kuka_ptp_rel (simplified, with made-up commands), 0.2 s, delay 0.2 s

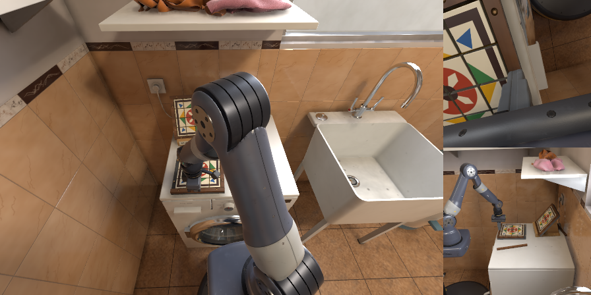R joints -31 39 102 0 39 125, 398 205 39, 0 0 -100, -100 8 0, 0. Torso joints 538. Base. Camera 17 145 711, 66 -7 -75, -11 -99 0

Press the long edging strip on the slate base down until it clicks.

PTP_REL {A1 -1.02, A2 -0.42, A3 -1.18, A4 -0.01, A5 1.68, A6 1.03}
